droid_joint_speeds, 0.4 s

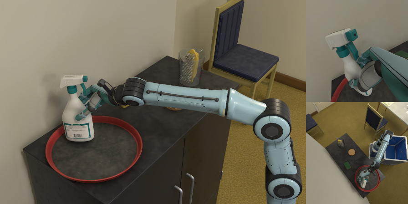R joints -69 8 2 82 -29 35 96, 553 706 141, -7 74 -67, 100 9 0, 48, tips 18 22 148, 25 88 149, 4 87 149, -15 82 145, -32 84 130. Camera -575 611 986, 80 -12 -59, -13 -99 2

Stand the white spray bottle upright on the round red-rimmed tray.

[0.00, -0.02, 0.03, 0.04, -0.05, -0.05, 0.06, 0.71, 0.000, 0.000, 0.000, 0.000, 0.000, 0.000, 0.000, 0.000, 0.000, 0.000, 0.000, 0.000, 0.000, 0.000, 0.000]
